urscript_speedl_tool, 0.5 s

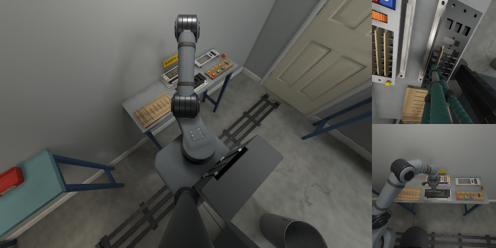R 0 734 702, -3 100 -3, 98 4 18, 7. Base. Camera 799, 0 91 42, 100 0 0

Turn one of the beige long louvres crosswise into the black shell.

speedl(in_tool([0.008, -0.003, 0.000, 0.00, 0.00, 0.00]), a=5)
rq_move(254)
set_base([0.000, 0.000, 0.000])
